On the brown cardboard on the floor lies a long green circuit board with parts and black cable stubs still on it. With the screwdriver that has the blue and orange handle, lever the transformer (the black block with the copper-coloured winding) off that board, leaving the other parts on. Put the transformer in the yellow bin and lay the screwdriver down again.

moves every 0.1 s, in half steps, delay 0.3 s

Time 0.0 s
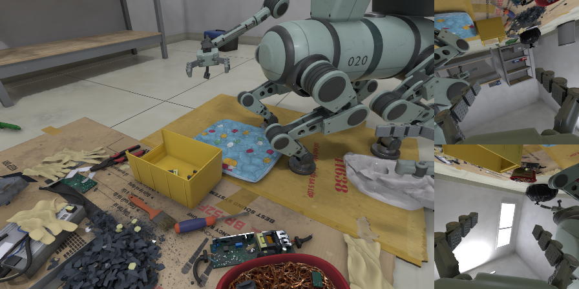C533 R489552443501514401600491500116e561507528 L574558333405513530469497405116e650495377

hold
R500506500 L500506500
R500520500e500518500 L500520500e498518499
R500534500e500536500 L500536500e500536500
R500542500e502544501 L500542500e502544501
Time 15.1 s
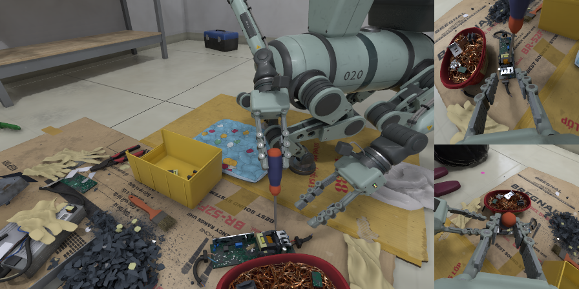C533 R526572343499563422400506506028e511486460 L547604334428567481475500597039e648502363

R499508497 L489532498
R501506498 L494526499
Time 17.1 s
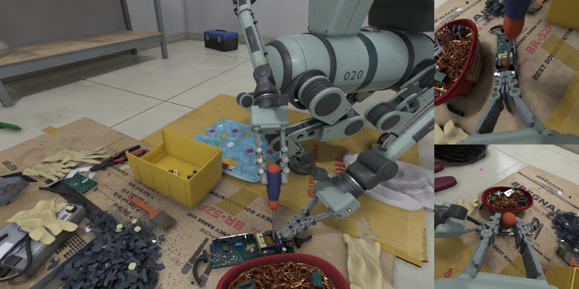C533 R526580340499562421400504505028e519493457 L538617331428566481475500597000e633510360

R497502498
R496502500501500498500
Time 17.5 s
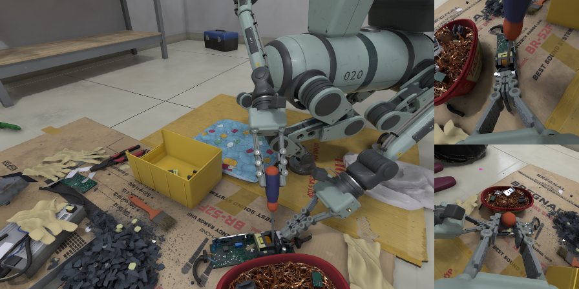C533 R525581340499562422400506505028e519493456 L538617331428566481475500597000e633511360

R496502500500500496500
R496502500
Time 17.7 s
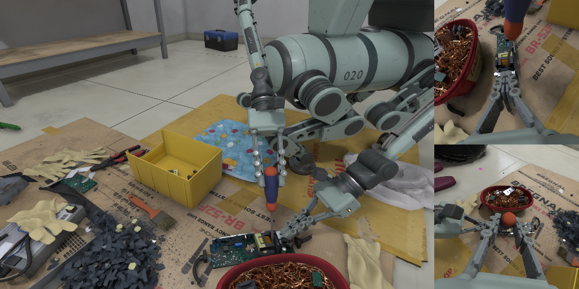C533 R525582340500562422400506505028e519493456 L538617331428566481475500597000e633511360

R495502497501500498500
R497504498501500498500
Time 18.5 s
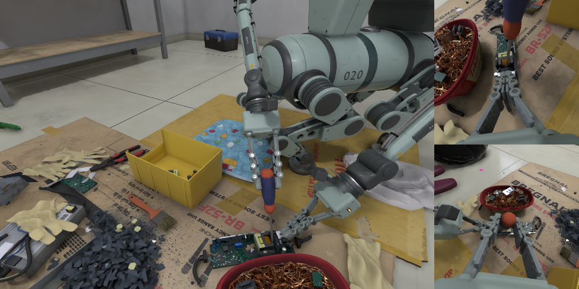C533 R523582339503562422401511505028e520492454 L538617331428566481475500597000e633511360

R496504500501500498500
R494504499502500497500
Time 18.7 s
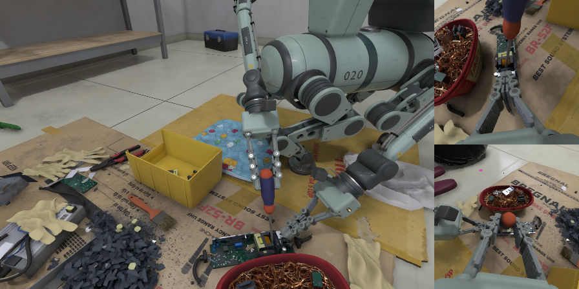C533 R522583339503562422401512506028e520491453 L538617331428566481475500597000e633511360

R494504499
hold
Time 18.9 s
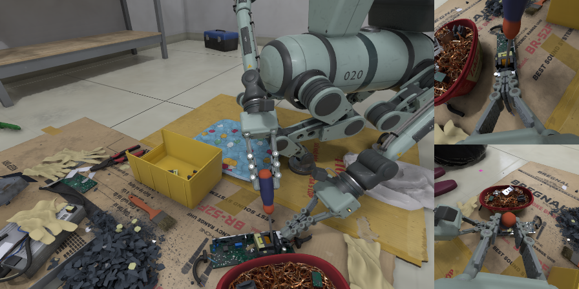C533 R522583339504562422401513506028e520491453 L538617331428566481475500597000e633511360

hold
R499498502
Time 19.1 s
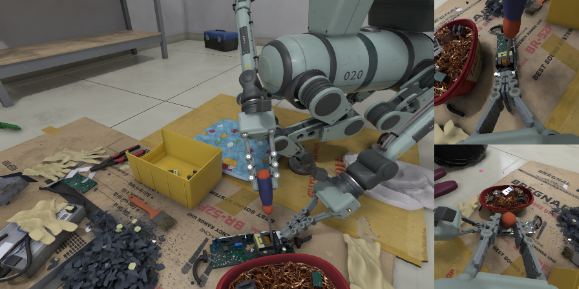C533 R521583339505563422401515506028e520490452 L538617331428566481475500597000e633511360

R500492504501500503500
R503480506500500504500
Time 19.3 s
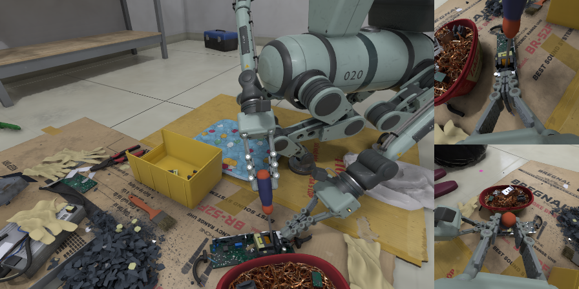C533 R521583339505563422401515506028e520490452 L538617331428566481475500597000e633511360

R508470507499500506500 L502504501
R507462509499500506500 L508488502
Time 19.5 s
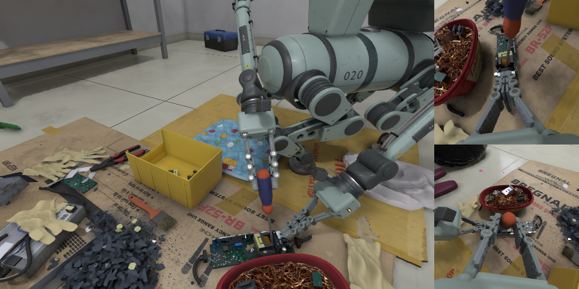C533 R521582339505563422401515506028e519490452 L538617331428566481475500597000e633511360

R504458509 L516472505499504495500
R500456512499498502500e467466513 L512468503493514489500
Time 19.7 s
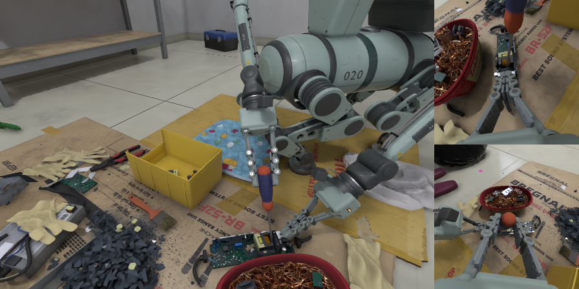C533 R522580340503563422401513506028e517489453 L538617331428566481475500597000e633511360

R500454512 L508478502487522483540
R488438516499500502500 L506484501486526480540
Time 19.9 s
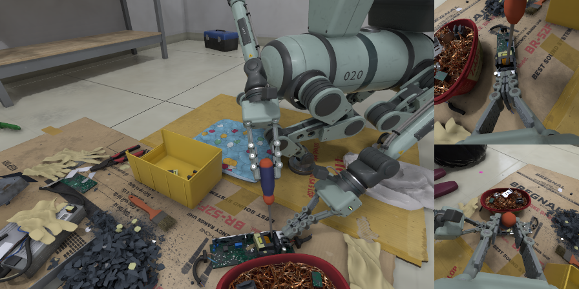C533 R522575341502563422401510506028e514487456 L539615331428567481475500597000e635510360

R473422521501500503500 L508484502487526478540
R464426530502496513500 L503482502485526477540
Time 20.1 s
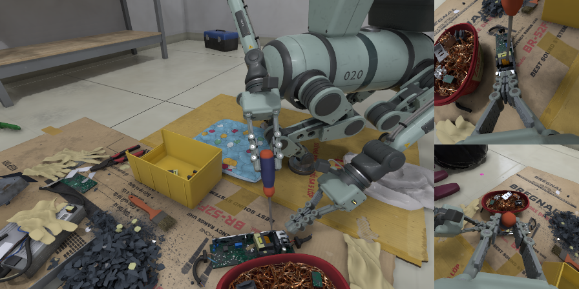C533 R522570342502562422401510506028e510483458 L540611332431570483481505598000e638507359

R464440537503488523500 L501484503485526477531
R464454541502484529500 L495486501485526477500
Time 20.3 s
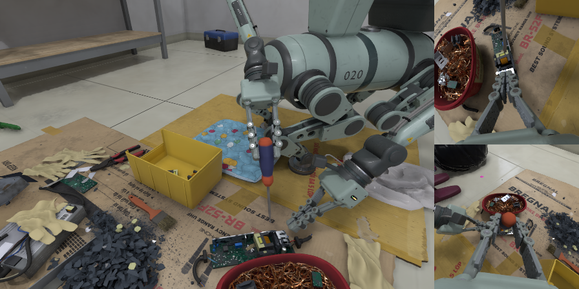C533 R520563344501562422401509506028e506478460 L541610332435575486492511599005e639504354

R464464546502482532500e470440527 L490490501487526478500
R464472549504480533500 L485494502487526478500
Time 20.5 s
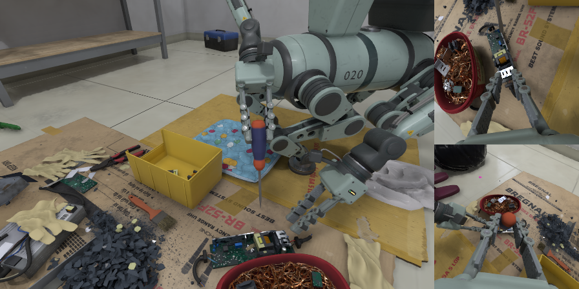C533 R517555348499563423400503504028e500470462 L541608332441580488503517598030e639501349

R462476552504482533500 L483496501485528477500
R461482554504482533500 L484498500485528477500
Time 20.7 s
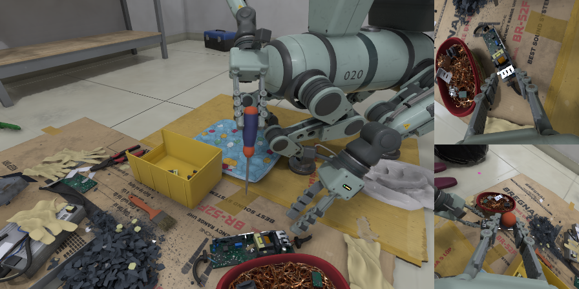C533 R513550353496563423400491498028e496463466 L540606333447584489514522597041e637499344

R463484555504480533500 L484500500485526477500
R463488555507480532500 L483502501487526478500
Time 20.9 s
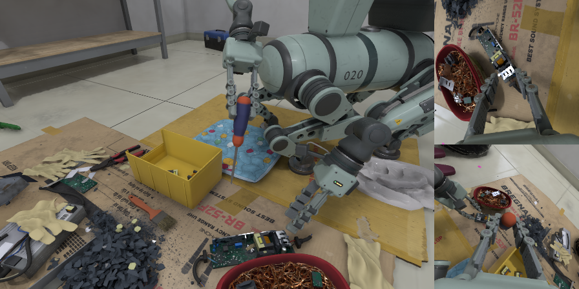C533 R509547358494564423403479490028e493457468 L539606333452587489526526593041e633497338

R462490556507482532500 L484500500487526478500
R464492558507482532500e490462533 L483500497485526477500
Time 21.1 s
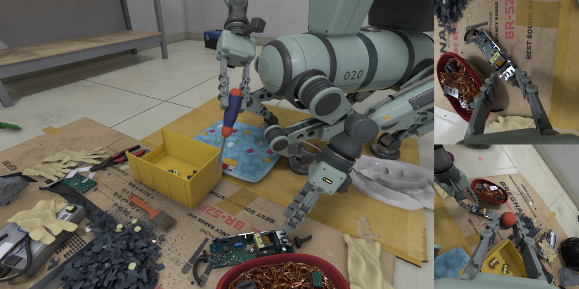C533 R505545364491564424407467483028e491452473 L537606333459590488537528588041e628496333

R464492558505480531500e492462530 L483500501486526476500
R464494558508480530500e493468531 L483502501486526476500
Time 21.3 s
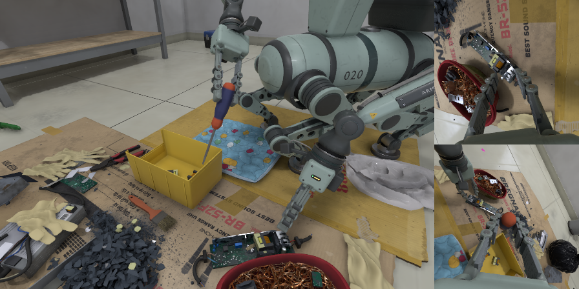C533 R501544371489565425413456475028e490448476 L535606333465593487548529582041e623495330

R464494558509482531500e494474538 L484502500485526477500
R466496557508482530500e495486548 L481500500487526478500
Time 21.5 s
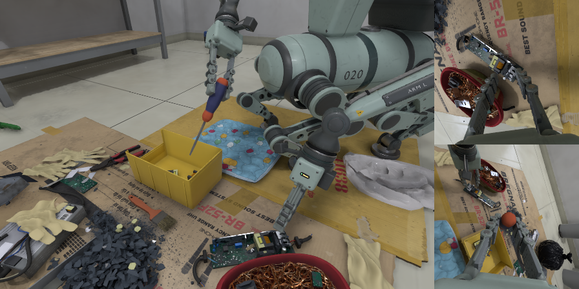C533 R497543377486565425421447468028e488444480 L533606333472595485559529575041e617495328

R468500558508482530500e496498558 L483500501487526478500
R469504561509480531500e498504562 L482500499485526477500
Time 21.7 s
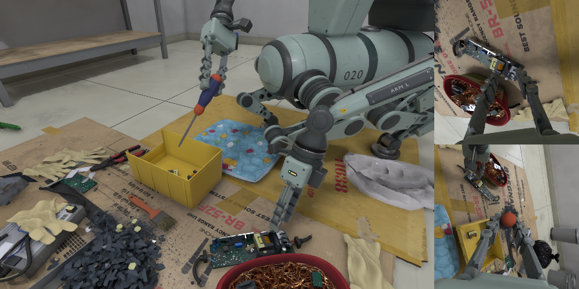C533 R493542383484565426431439461028e488440484 L532606333479596482569527567041e612496328

R472508560510480529500e501508561 L484500500485524477500
R471512562509482531500e503514565 L481500500484524479500
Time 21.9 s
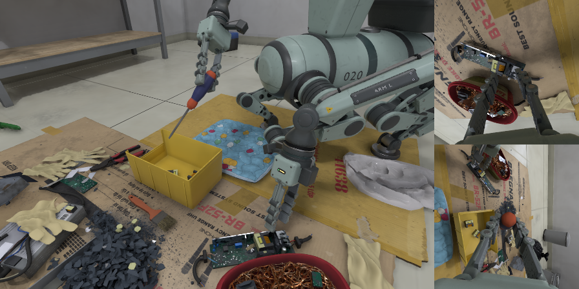C533 R489542390481566427441433455028e487439489 L529606333485597479577524559041e607498328

R475514562509482531500e506518564 L482500499484526479500
R478520561510480529500e509520563 L483502501487526478500
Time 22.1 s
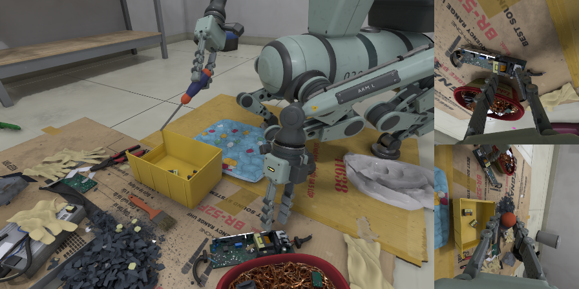C533 R486542397479566428453429448028e487439496 L528606332491596475584520549041e602500329

R479520559510480529500e512524558 L484500500485526477500
R481524559510480529500e515526558 L484500500485526477500
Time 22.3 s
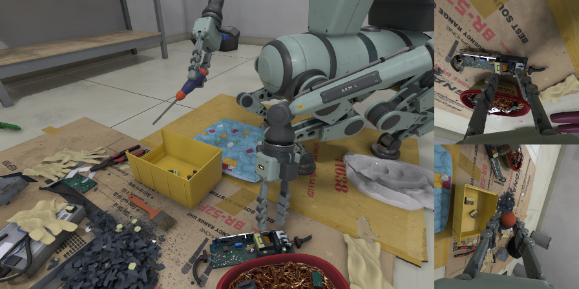C533 R482544404476566429466426443028e487440503 L526606333497595470590516540041e597501330

R483528560512482530500e517530557 L484500500486524480500
R484532558513482529500e520534553 L489502498491514488500
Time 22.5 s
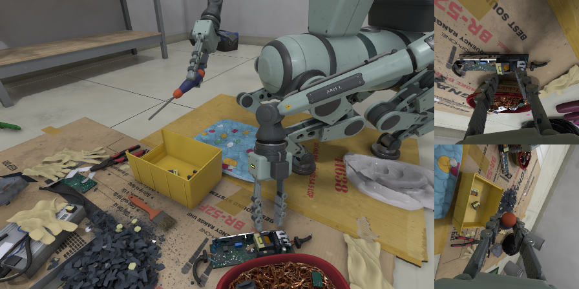C533 R480546410474566430479425437028e488443510 L524607333501594465595510530041e592503332

R488532551511484525500e520530549 L497504498
R493518531507490516500e514518531
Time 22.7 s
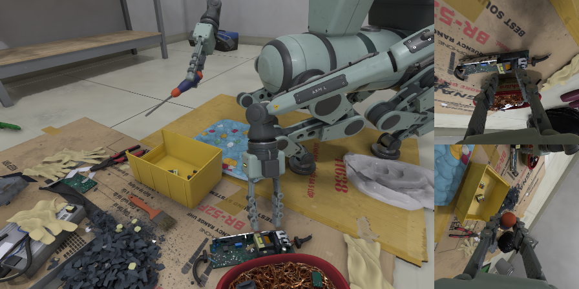C533 R478549417472566430492426433028e490445516 L522607332505591459598503520041e587504334

R498506511e506508510
hold
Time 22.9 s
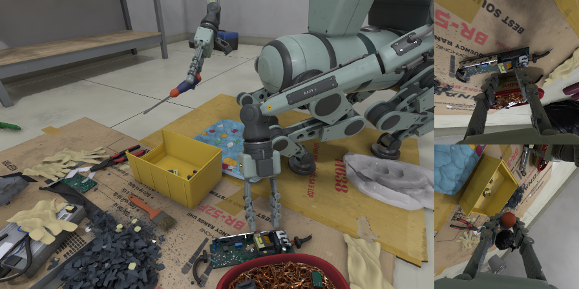C533 R477552423470567432504429429028e492449522 L521607332507590456599500516041e584505336

hold
R500498500 L502514497500498500500
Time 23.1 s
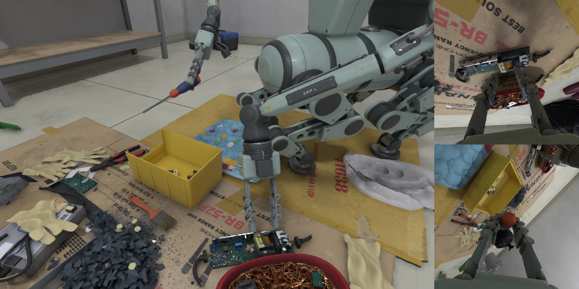C533 R476554426468566432510431428028e494452526 L521607332507590456599500516041e584505336

L503526490500496500500
L502528489500496500500
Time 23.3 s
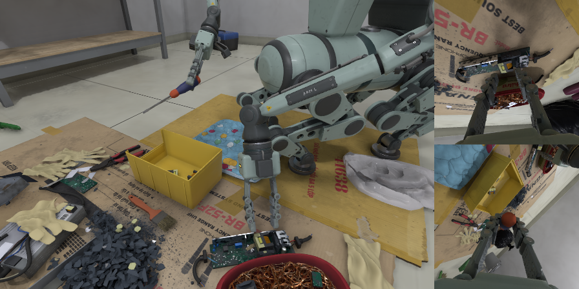C533 R476554426468566432510431428028e494452526 L521607332507590457599500516041e584505336

L501524487
L501520491
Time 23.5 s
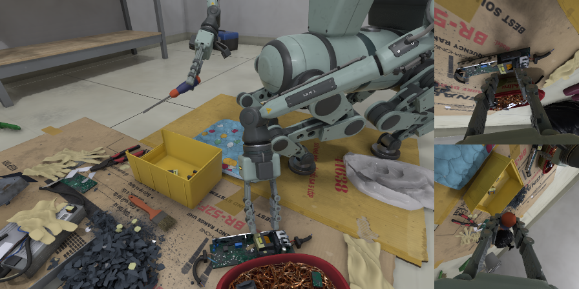C533 R476554426468566432510431428028e494452526 L521609332508590457599500517041e584505336

L502516492502500501500
L499510495
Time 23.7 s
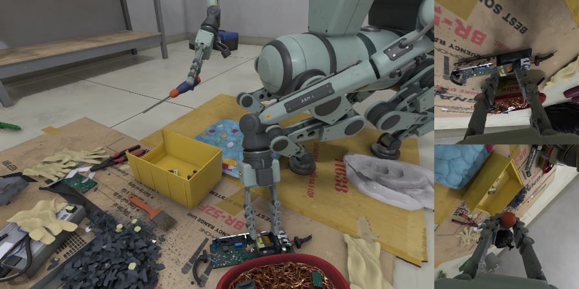C533 R476554426468567432510431428028e494451526 L522612330508590457598500518041e583506338

L495506497
L494504499500500500500
